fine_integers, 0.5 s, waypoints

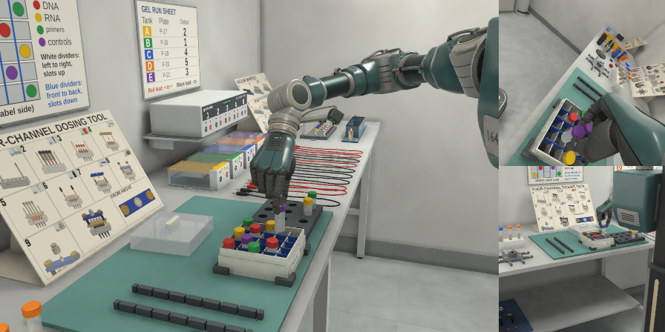R 414 -190 125, 2 1 -100, 29 96 1, 8, tips 16 30 124, 16 62 126, 7 45 63, -10 42 56, -22 42 51. Camera 420 603 439, 6 -96 -28, -100 -6 -2
41424,-19049,12493,4626,30882,152,816,1555,3027,12427,1578,6221,12563,675,4465,6258,-990,4194,5597,-2181,4170,5074

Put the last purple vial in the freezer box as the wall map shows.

41375,-19162,9177,4639,30962,250,0,1705,4202,12120,1721,5171,12237,671,4466,6249,-1040,4141,5661,-2143,4173,5058
